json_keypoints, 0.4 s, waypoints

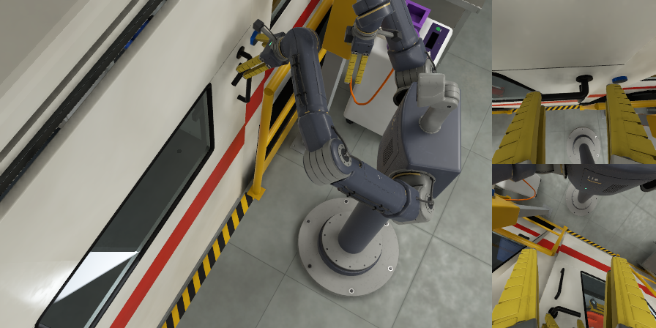R 290 -94 1491, 0 0 -100, -2 100 0, 110. L 596 -96 1442, 60 -26 -76, -33 -94 7, 100. Camera 493 889 2810, 4 -41 -91, -99 -16 3
{"right": {"points": [290.3, -94.2, 1611.0, 291.9, -159.0, 1490.9, 288.7, -28.9, 1491.2]}, "left": {"points": [524.3, -64.3, 1533.1, 576.6, -152.7, 1446.7, 615.7, -39.4, 1438.1]}}

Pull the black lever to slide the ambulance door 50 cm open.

{"right": {"points": [290.4, -94.3, 1610.9, 291.9, -159.0, 1490.8, 288.7, -28.9, 1491.1]}, "left": {"points": [529.3, -77.3, 1518.2, 586.1, -158.7, 1427.8, 622.5, -44.2, 1427.5]}}
